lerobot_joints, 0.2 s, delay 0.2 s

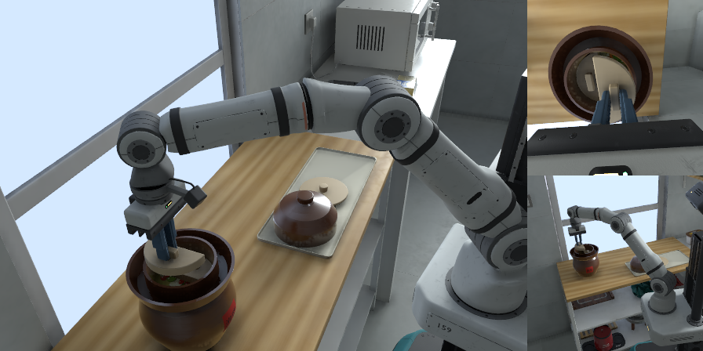R joints 45 38 58 0 84 33, 516 -459 245, 0 0 -100, 98 21 0, 13. Torso joints 388. Base. Camera 897 75 819, -65 -52 -56, -60 80 -5
{"j1.pos": 45.2, "j2.pos": 37.8, "j3.pos": 58.4, "j4.pos": -0.1, "j5.pos": 83.9, "j6.pos": 32.5, "grip.pos": 12, "t1.pos": 387.9, "forward.pos": 0.0, "left.pos": 0.0, "turn_left.pos": 0.0}

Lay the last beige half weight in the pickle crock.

{"j1.pos": 45.3, "j2.pos": 38.0, "j3.pos": 64.1, "j4.pos": -0.1, "j5.pos": 78.0, "j6.pos": 32.9, "grip.pos": 0, "t1.pos": 388.0, "forward.pos": 0.0, "left.pos": 0.0, "turn_left.pos": 0.0}
